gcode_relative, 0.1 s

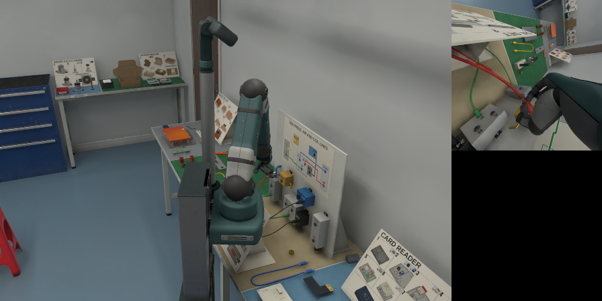R 216 445 1127, 56 9 -82, -44 87 -20, 2, tips 19 34 106, 18 58 107, 7 46 62. Base. Camera 61 -1189 2063, -4 90 -44, 100 4 0

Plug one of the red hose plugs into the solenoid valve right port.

G91 G1 X2.4 Y3.4 Z-18.1 A-1.3 B1.3 C-1.4 S0.0
M100 (thumb) 0.2 2.4 -2.0
M100 (index) 0.4 -2.0 -1.6
